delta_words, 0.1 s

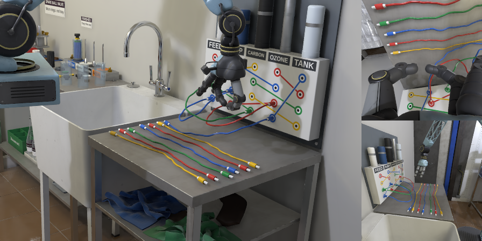R 169 411 1472, 3 99 10, -48 -7 87, 16, tips 0 -21 158, 30 125 157, 0 18 160, -30 125 157. Base. Camera 1436, 1 30 95, 100 -5 0

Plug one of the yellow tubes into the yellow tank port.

R left 28 down 18 near 49 cw 15 tipleft 1 close 1t500499501i500500500m500500500r500501500 B500500500
